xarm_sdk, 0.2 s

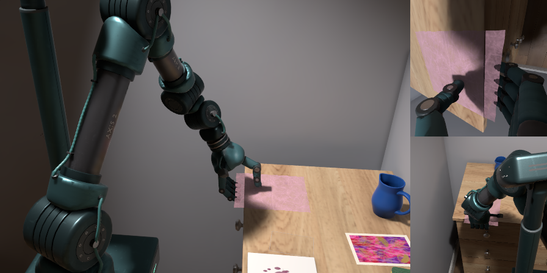R 369 370 862, 50 0 -87, -87 0 -50, 45, tips 0 -34 144, 35 29 147, 12 29 147, -12 29 147, -35 29 147. Camera 343 -604 1532, -8 88 -47, 100 10 1
arm.set_servo_cartesian([368.6, 369.9, 862.0, -149.9, -0.1, -90.0])
arm.set_gripper_position(305)
arm.move_thumb(0.0, -34.4, 144.3)
arm.move_index(34.5, 29.3, 146.5)
arm.move_middle(11.5, 29.0, 146.8)
arm.move_ring(-11.5, 29.0, 146.8)
arm.move_little(-34.5, 29.0, 146.8)

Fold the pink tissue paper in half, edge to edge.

arm.set_servo_cartesian([365.5, 369.7, 865.0, -149.9, -0.1, -90.0])
arm.set_gripper_position(241)
arm.move_thumb(0.0, -29.0, 144.3)
arm.move_index(34.5, 24.3, 146.5)
arm.move_middle(11.5, 24.0, 146.8)
arm.move_ring(-11.5, 24.0, 146.8)
arm.move_little(-34.5, 24.0, 146.8)
